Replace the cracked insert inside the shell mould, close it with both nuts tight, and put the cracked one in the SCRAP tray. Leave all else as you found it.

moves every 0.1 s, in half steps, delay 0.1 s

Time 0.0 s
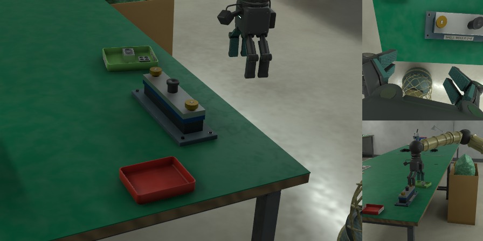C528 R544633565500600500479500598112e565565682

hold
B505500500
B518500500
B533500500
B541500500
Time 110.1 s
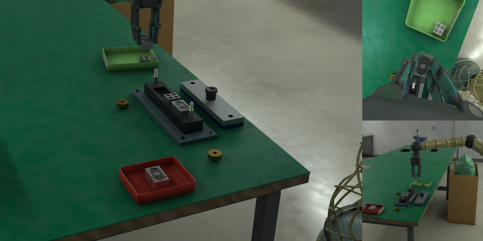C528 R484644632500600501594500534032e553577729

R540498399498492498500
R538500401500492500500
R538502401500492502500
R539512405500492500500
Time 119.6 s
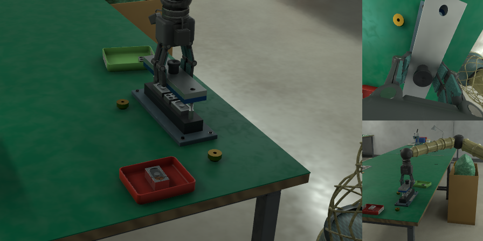C528 R502650587500600500590500544058e544576699

R500520500
R500518500
R502518500
R502518500
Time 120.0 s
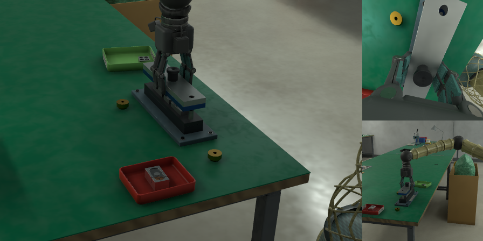C528 R502656587500600500590500544058e543579698

R500518500
R500516500e496516500
R500516500
R500516500
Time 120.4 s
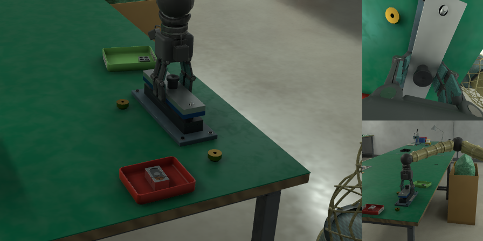C528 R502661587501600500590500544058e542582698

R502506500
R502498500
hold
R500496500
R500502500500500500518
hold
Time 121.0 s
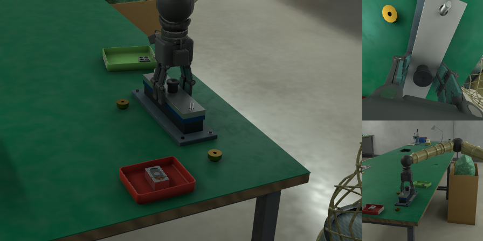C528 R502663587500600500590500544058e542583698

hold
hold
hold
hold
R502476500
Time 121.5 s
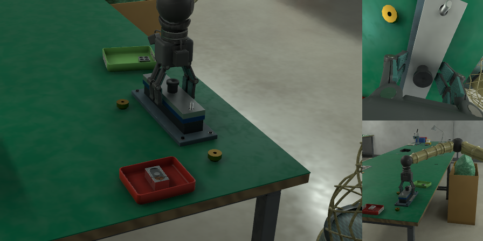C528 R502663587500600500590500544076e542583698

R500452500500498500497
R500430500500494500500
R494426500500486500492
R468432507500470500500
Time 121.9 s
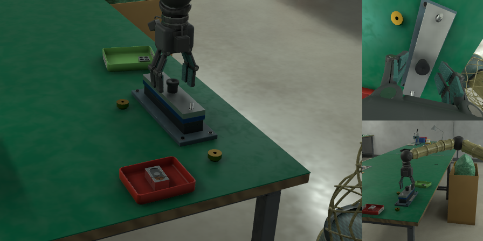C528 R502652587500600500588500547070e543579699

R441450515500458500494
R421474520500456500500
R413494521500456500494
R413512521500456500500
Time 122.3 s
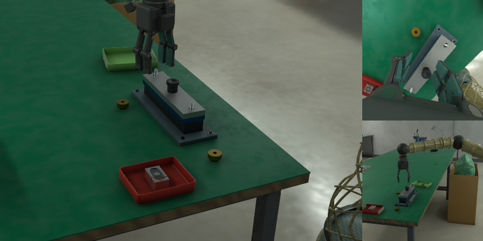C528 R486643592501600499567500574053e543579697

R417528521500454502500
R433550517500452502497
R455568512500452502500
R478564504500464502500
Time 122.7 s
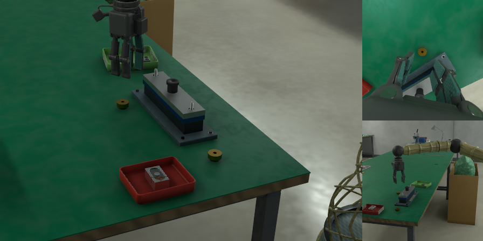C528 R473651595501600500541500591050e541585694

R494546500500478502500
R500524500500488502500
R500510500
hold
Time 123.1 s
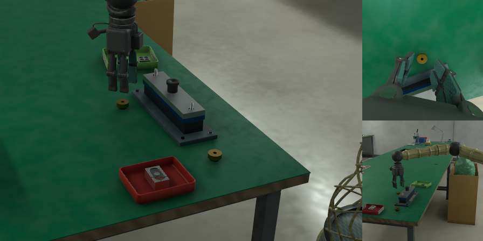C528 R471659596500600500527500596050e539591693

hold
hold
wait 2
R500520498500500500497
R500538498500500500495
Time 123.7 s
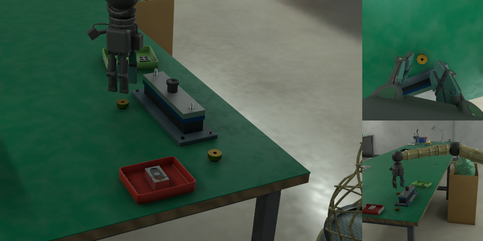C528 R471661596500600500527500596048e539592693

R500548498
R502544498
R502536498
R500528498
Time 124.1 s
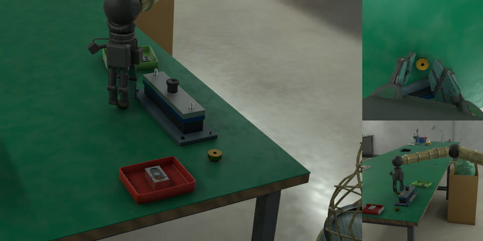C528 R471670596500600500527500596045e539595693

R500516500
hold
hold
R502498498500500500460
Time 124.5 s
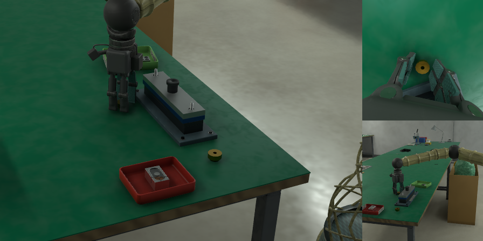C528 R471673596500600500527500596045e538597693

R500500498500500500460
R500500500500500500461
hold
hold
hold
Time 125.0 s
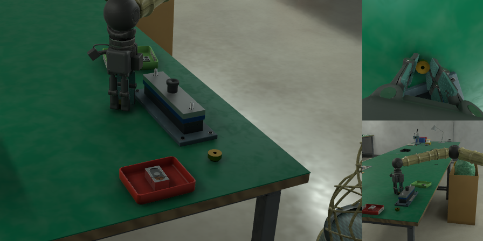C528 R471673595500600500527500596029e538597692

R500474500500488500500
R500444500500476500500
R502416500500468500500
R504406500500460500500
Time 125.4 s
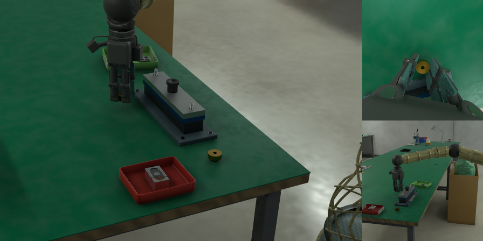C528 R471662596500600500512500599029e539593693

R515404511500452500500
R532414526502446500500
R555442542500448500500e515478567
R570472553500450500500e517492583
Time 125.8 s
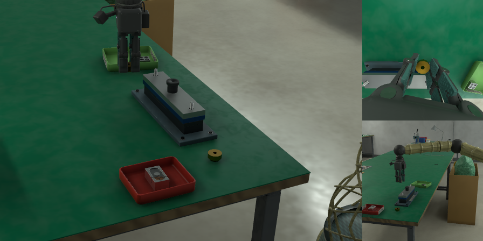C528 R476646599500600500478500598029e541586697

R573498558500454498500
R564512553502458498500
R541526531502468498500
R517534511500478498500
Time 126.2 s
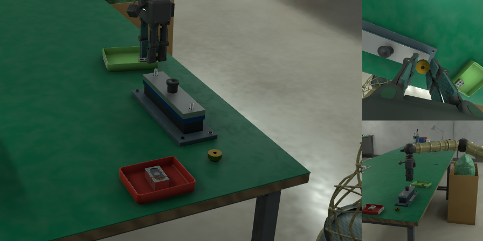C528 R490645610499600500447499585029e545585715

R502526500500488498500
R500510500
hold
hold
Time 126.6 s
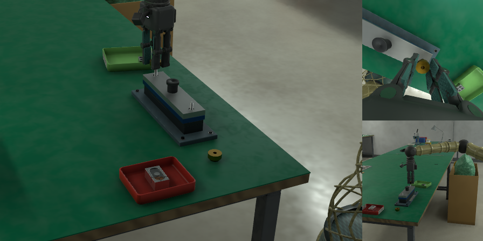C528 R491650611500600500441500581029e545587717

R502510498
R502520498
R502526498
R500522498
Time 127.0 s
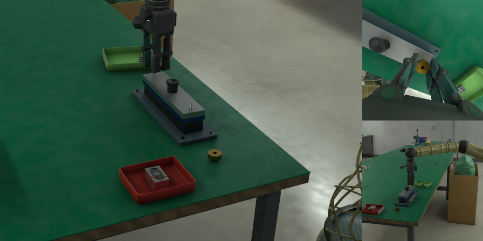C528 R491653611500600500441500581029e545589717

R500512498
R502504498
hold
hold
R500504498500534500500
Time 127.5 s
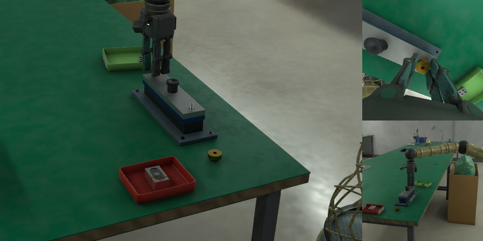C528 R491654611500600500441500581029e545589717

R500504498500570500500
R500504498500590500500e500496498
R500504498500600500500
R500506498500604500500
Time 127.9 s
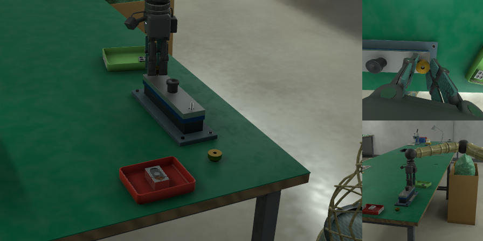C528 R491655611500600500489500599029e545588717

R500506500500606500500
R500506500500608500500
R500506500500608500500
R500506500500606500500e502492498
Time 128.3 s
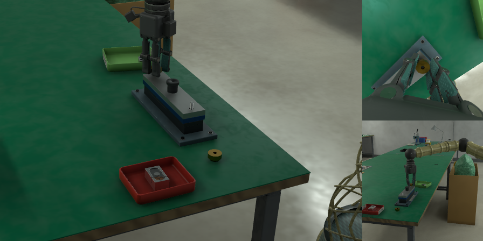C528 R491655610500600500571500571029e546583716

R500506500500606500500
R500506500500608500500
R500506500500608500500
R500506500500606500500
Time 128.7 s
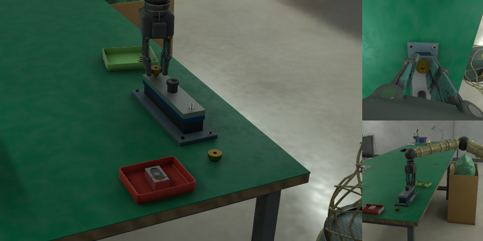C528 R491655610500600500600500499029e547580715

R502506500500606500500
R502506500500606500500e504484498
R502506500500606500500
R502506500500606500500
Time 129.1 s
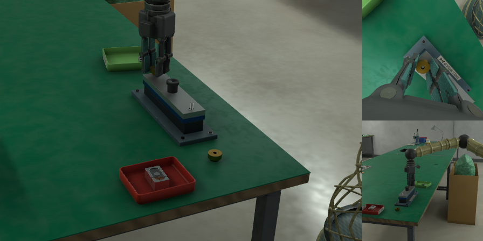C528 R491655611500600499576500435029e547577714

R502506500500606500500
R502506500500606500500e504484494
R502506500500606500500
R502506500500608500500
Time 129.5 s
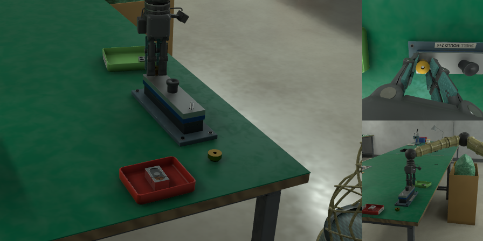C528 R491655611499600500508500400029e548572713

R502506500500606500500
R502506500500606500500
R502506500500606500500
R502506500500604500500
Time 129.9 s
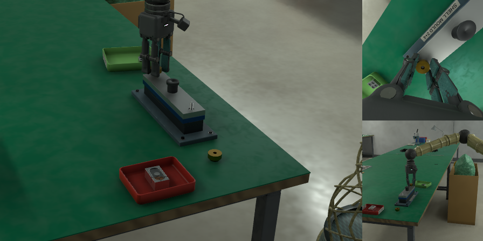C528 R491655611499600500434499425029e550566711

R500506498500598500500
R500506498500584500500e505482488
R500506498500552500500
hold
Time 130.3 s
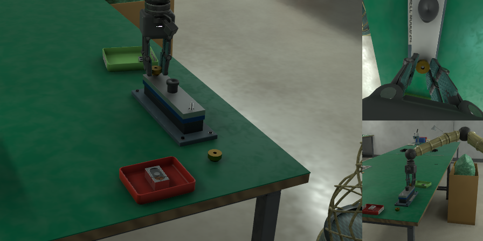C528 R491655611500600500402500481029e551561708

hold
hold
R500506500500502500513
hold
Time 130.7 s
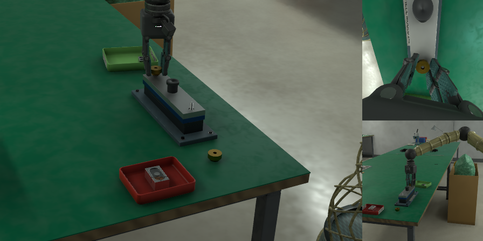C528 R491655611500600500401500484029e552560707

hold
hold
R500498500500486500500
R500500498500456500500
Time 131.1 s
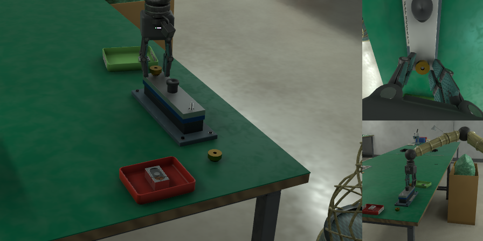C528 R491655611500600500401500484042e551560707

R500500498500430500500
R500500500500410500500
R502498500500398500500
R502500498500396500500
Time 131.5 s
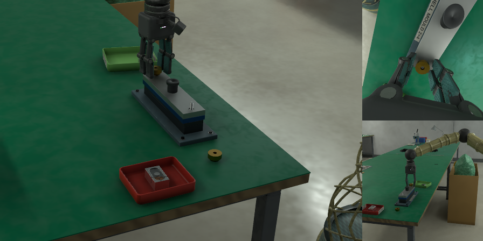C528 R491655611500600500433500426042e550566710

R500500498500396500500
R500500500500394500500e491534515
R502500500500394500500
R500500500500396500500
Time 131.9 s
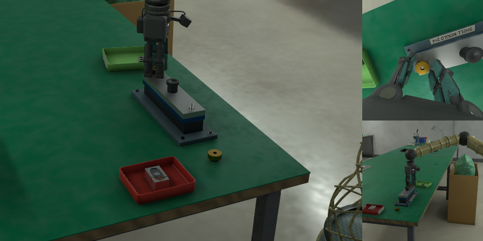C528 R491655611500600500506500400042e548572713

R500498498500396500500
R500498500500396500500
R502500500500396498500
R502500500500394498500
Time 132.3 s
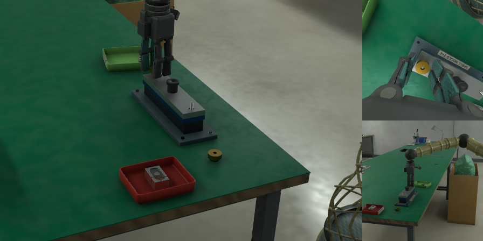C528 R491655611500600500568500427042e548575714

R500500498500396500500
R500500500500396500500e494526506
R502500500500394500500
R502500500500394500500
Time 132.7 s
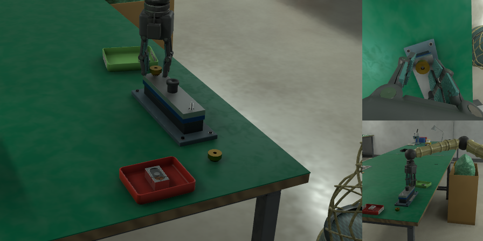C528 R491655611500600500600500497042e546580715

R500500498500396500500
R500498498500396500500
R502500500500396500500
R502500500500396500500
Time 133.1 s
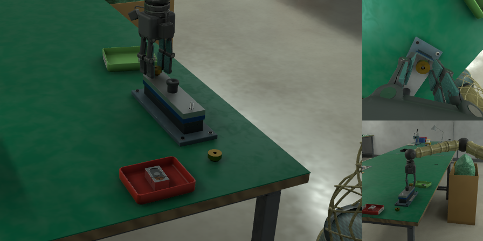C528 R491655610500600500565500576042e546584716

R500500500500396500500e496522504
R500498500500396500500
R500500500500398500500
R500500498500404500500
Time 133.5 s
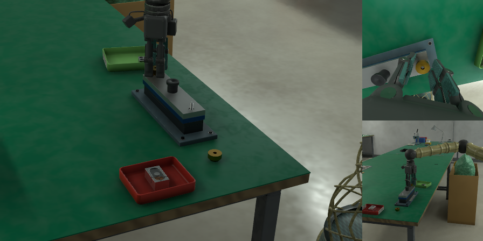C528 R491655611500600500492500600042e545588717

R500500498500414500500
R502498500500432500500
R502498500500464500500
hold
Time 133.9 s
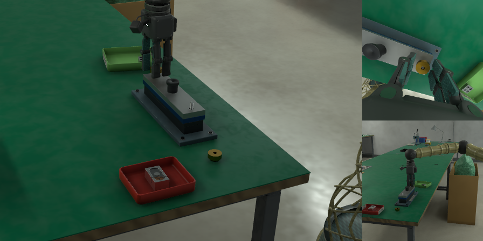C528 R491655611500600500447500585042e545589717

hold
R500500500500500500460
R500500500500500500460
R500500500500500500461
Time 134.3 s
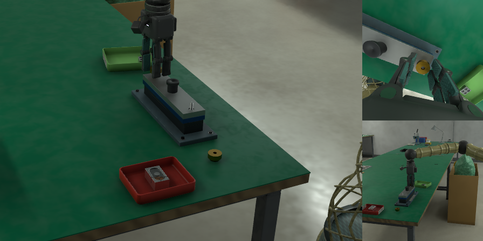C528 R491655611500600500446500584029e545589717

hold
R502500498500510500500
R502500498500536500500
R502500498500566500500e500498498
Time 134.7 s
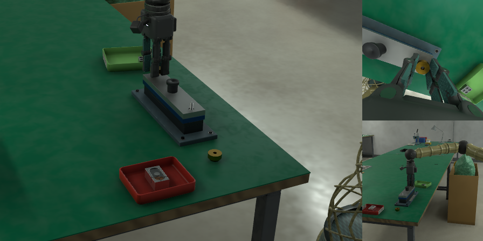C528 R491655611500600500456500590029e545589717

R502500498500588500500
R502500500500600500500
R502500500500604500500
R502500500500606500500
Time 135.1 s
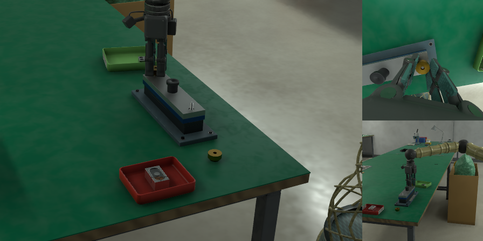C528 R491655611500600500526500597029e545586717

R502500498500606500500e502490498
R502500498500606500500
R502500498500604500500
R502500500500606500500
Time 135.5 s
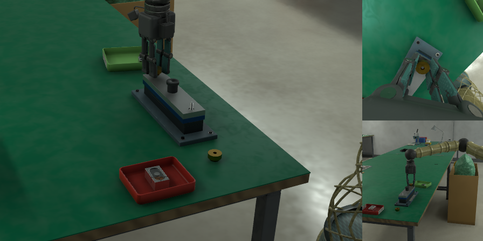C528 R491655611500600500587500550029e546583716

R502500500500606500500
R502500500500604500500
R502500500500606500500e502486496
R502500498500606500500
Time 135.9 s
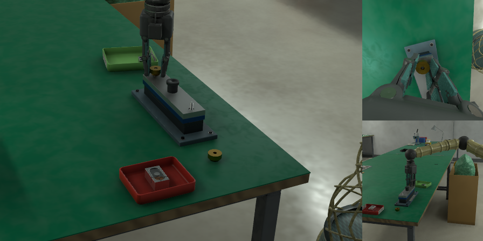C528 R491655611500600500596500473029e547579715

R502500498500606500500
R502500498500604500500
R502500500500604500500
R502500500500604500500
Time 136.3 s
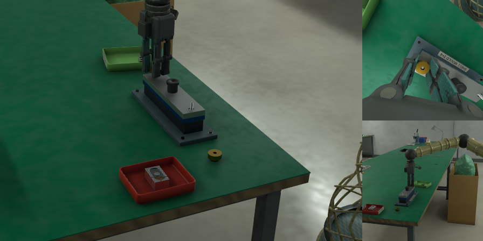C528 R491655611500600500556500417029e547576714

R502500500500606500500e503482490
R502500500500606500500
R502500498500604500500
R502500498500604500500
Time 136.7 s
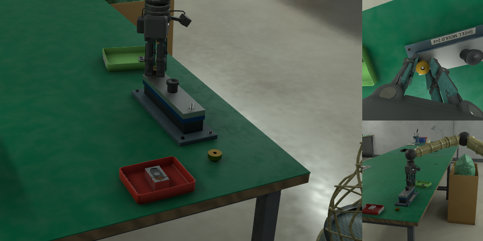C528 R491655611500600500481500402029e549571713

R502500498500606500500
R500500500500606500500
R500500500500602500500
R500500500500590500500e505480488
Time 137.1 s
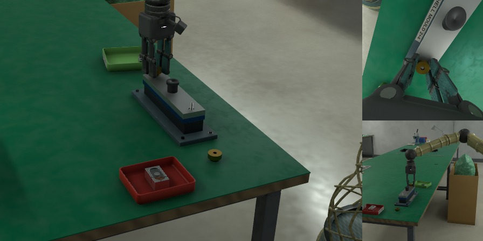C528 R491655611500600500417500445028e550565710

R500500498500572500500
R500500498500540500500
hold
hold
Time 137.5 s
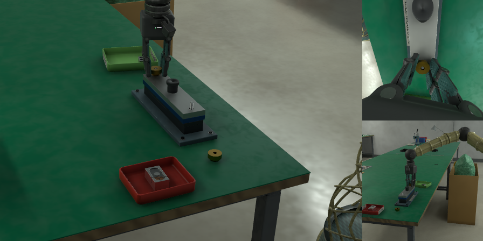C528 R491655611500600500401500485028e551561707

R500500500500500500514
hold
hold
hold
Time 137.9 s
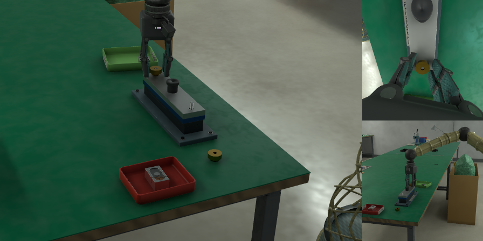C528 R491655611500600500401500485043e551561707

hold
R500500498500480500500
R500500498500450500500
R500500500500424500500
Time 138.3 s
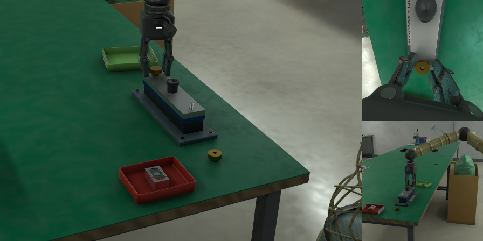C528 R491655610500600500405500467043e551563708

R502500500500408500500
R502500500500398500500
R500500500500394500500
R500498500500396500500
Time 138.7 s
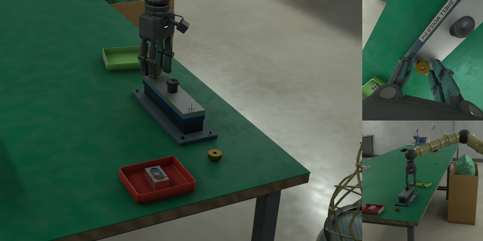C528 R491655610500600500444500417043e550567710

R502500500500396500500e491532513
R502500498500396500500
R500500500500396500500
R500498500500394500500
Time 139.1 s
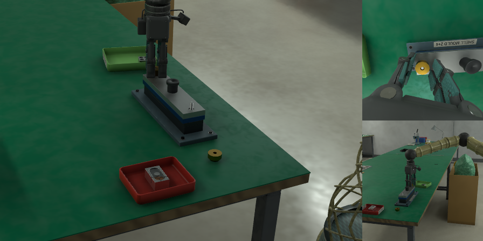C528 R491655610500600500519500402043e548573713

R500500500500396500500
R500500498500396500500
R500500500500396500500
R502498500500394500500e494526506
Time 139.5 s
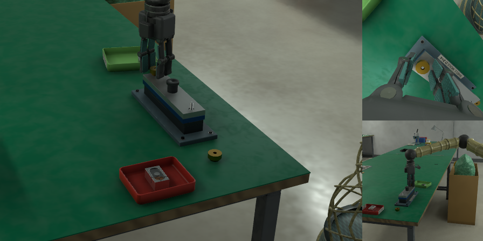C528 R491655611500600500588500453043e547578715

R502500500500396500500
R500500498500396500500
R500500498500394500500
R502498500500396500500
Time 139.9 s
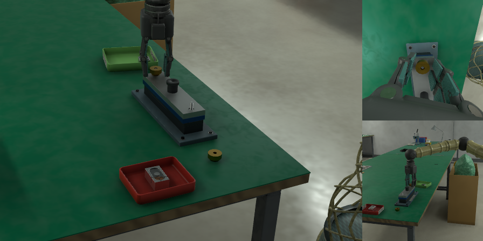C528 R491655610500600500595500530043e546583716

R502498500500396500500
R500500500500396500500e496522504
R500502500502396500500
R500500500500394500500
